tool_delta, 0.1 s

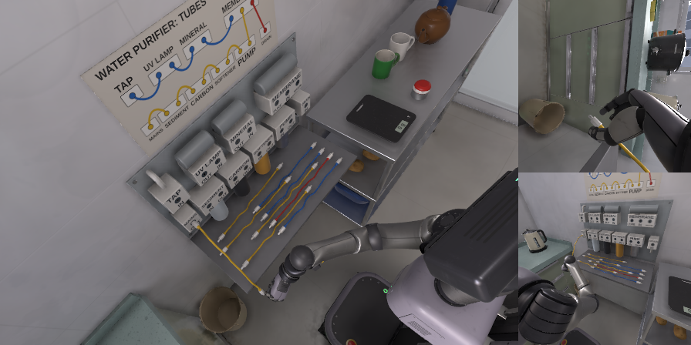R -104 1003 159, -50 84 23, -27 10 -96, 15, tips 12 20 104, 13 59 105, 6 37 62, -8 34 55. Base. Camera 1786, -13 85 51, 99 15 0

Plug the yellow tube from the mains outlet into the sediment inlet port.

R492508516481506511501t500500500i500500500m500500500r500500500 B500500500
